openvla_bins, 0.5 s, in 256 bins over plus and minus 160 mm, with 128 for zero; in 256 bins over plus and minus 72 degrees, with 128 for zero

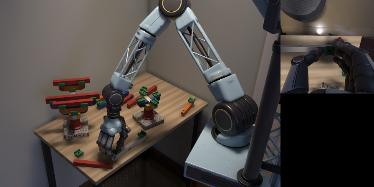R -120 259 1696, 0 90 43, -71 30 -64, 43, tips 0 -25 176, 30 32 178, 0 41 178, -30 32 178. Camera 1226, 1 -83 -56

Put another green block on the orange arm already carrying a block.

97 108 119 128 128 128 71 128 128 128 128 128 128 128 128 128 128 128 128
